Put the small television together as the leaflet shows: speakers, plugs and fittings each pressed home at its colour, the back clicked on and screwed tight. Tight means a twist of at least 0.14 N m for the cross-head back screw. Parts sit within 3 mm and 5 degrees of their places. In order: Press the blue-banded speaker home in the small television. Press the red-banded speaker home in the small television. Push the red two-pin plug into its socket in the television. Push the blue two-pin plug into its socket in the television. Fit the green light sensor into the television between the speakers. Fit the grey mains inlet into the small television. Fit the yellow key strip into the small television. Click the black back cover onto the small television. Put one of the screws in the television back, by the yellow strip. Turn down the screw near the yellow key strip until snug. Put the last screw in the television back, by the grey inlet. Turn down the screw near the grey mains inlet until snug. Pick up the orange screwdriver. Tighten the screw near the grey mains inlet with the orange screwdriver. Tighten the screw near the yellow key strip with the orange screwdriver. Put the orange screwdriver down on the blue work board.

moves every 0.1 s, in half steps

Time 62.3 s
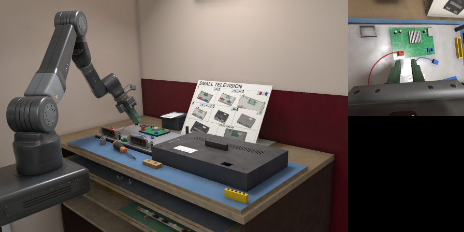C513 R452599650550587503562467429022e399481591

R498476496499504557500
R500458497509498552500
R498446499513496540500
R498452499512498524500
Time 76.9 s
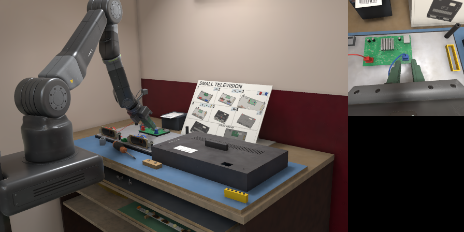C513 R470600633549578539569492429022e435472574

R498492496474504485500
R500496497471504488500
R501496496471506496500
R501496496472508504500
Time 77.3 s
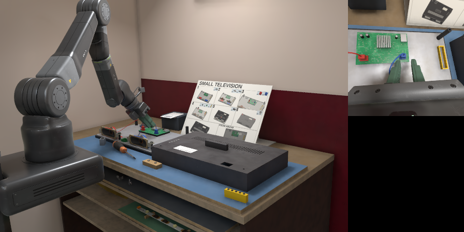C513 R469599633556579524567474430022e424473579

R500496497474510511500
R498496499479510522500
R500494497484510531500
R500488497492508541500
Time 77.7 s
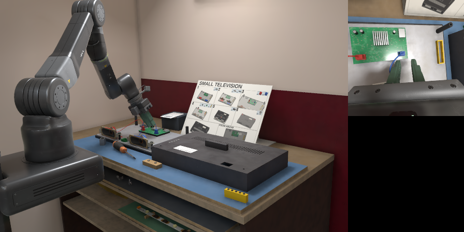C513 R470599633544590504566471430022e420473581

R500478497498506546500
R500456497508502543500
R500434497514500535500
R509412494513498520500
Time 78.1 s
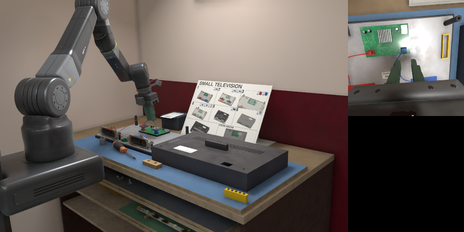C513 R470590633515599508570495428022e426466573

R523396490510496507500
R544390478507494500500
R564392471502490497500
R582402464498486496500
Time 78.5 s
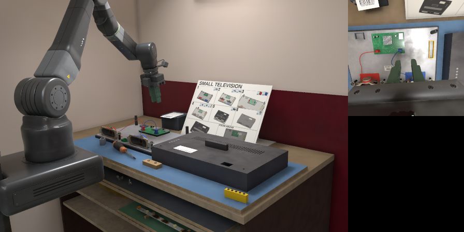C513 R477570630512598514572501431022e427455560

R592414457494484498500
R600424453491482498500
R607432450490480500512
R611442448490480503500
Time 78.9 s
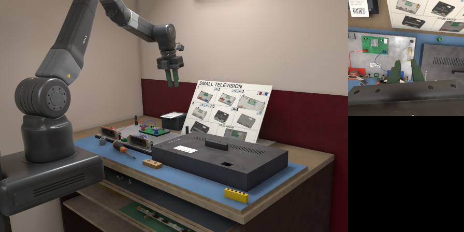C513 R500550620511599510582497443022e436453553

R612450447489478504500
R612458447489476504500
R614466448491474506500
R610482447492474507500
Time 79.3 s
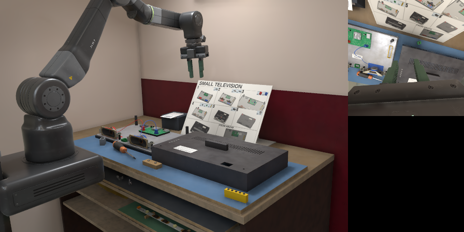C513 R525541608505600504591497459034e450460552

R599498452492476507500
R568510466495484506500
R540514480496490505500
R514506491
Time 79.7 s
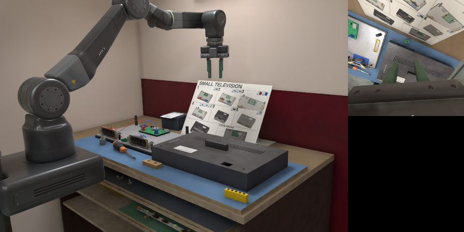C513 R541542601500600500596501472034e463470553

R502500497
hold
hold
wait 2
R496500499
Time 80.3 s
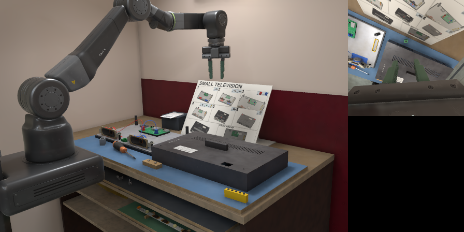C513 R542542601500600500596500472034e463471553

hold
R496498499
hold
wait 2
R498500499
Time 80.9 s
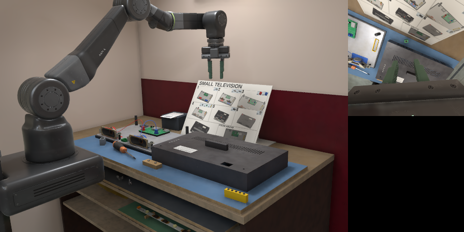C513 R542542601500600500596500472034e463471553

R498508499e502512501
R498520499e502524501
R498530499e502536501
R498538499e502542501
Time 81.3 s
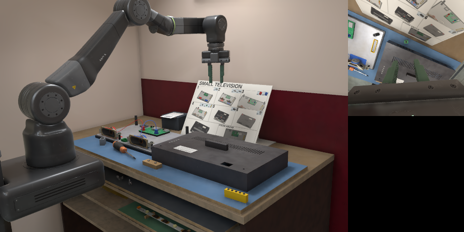C513 R542548601500600500596500472034e463475553

R497546498e502544501
R497550498e502546501
R498544499e502546501
R498540499e502546501
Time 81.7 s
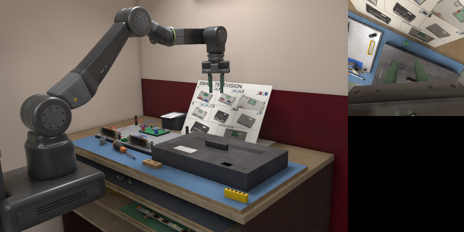C513 R542558601500600500596500472034e463484553

R498542499e502546501
R498542499e502546501
R498538499e502544501
R498538499e502544501
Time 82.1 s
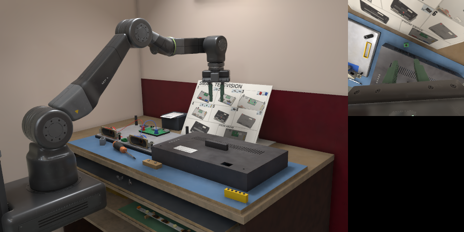C513 R542567601500600500596500472034e463494553

R498540499e502544501
R498540499e502544501
R498538499e502544501
R498538499e502544501
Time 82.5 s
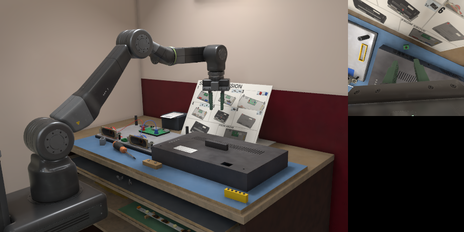C513 R542577601500600500596500472034e463503553

R498540499e502544501
R498538499e502544501
R498538499e502544501
R498538499e502544501
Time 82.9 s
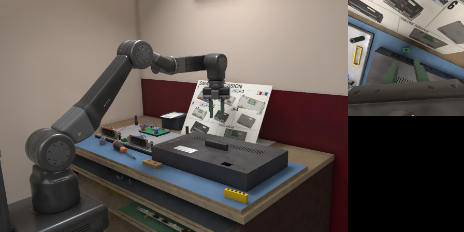C513 R542585601500600500596500472034e463512553

R498538499e502544501
R498540499e502544501
R498536499e502542501
R497528500e500540500
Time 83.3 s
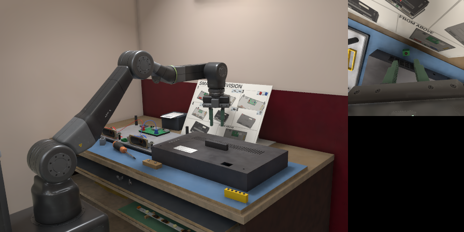C513 R542594601500600500596500472034e463521553

R497516500e500530500
R497506498e500516500
Re502504501
R498500499
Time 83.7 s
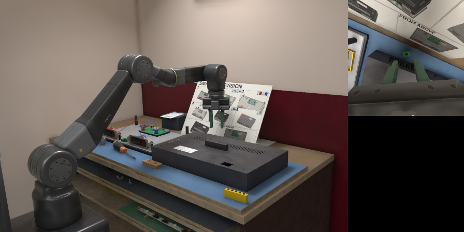C513 R542596600500600500596500472034e463524552

hold
hold
R498504499
R500510500501500498500
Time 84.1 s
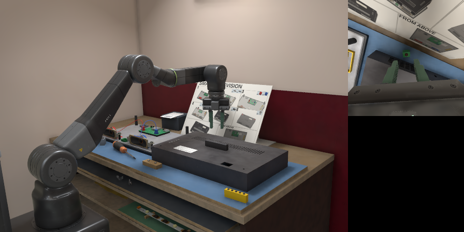C513 R542596601500600500596500472034e463524553

R501522498
R501530498
R498530499
R498522499
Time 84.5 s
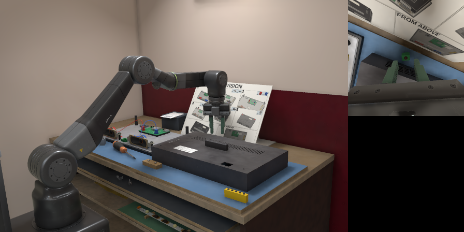C513 R542603601500600501596500472034e464525553

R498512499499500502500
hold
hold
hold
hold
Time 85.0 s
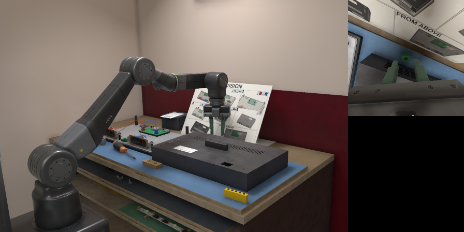C513 R542604601499600500596500472034e464526554

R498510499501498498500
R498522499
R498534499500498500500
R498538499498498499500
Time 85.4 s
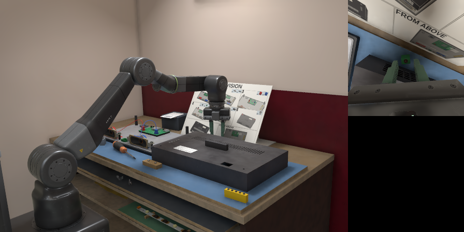C513 R542608601500600500596500473034e465527554

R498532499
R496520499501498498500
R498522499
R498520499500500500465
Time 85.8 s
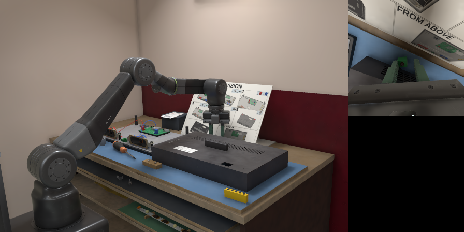C513 R542611601501600501597499474034e465527554

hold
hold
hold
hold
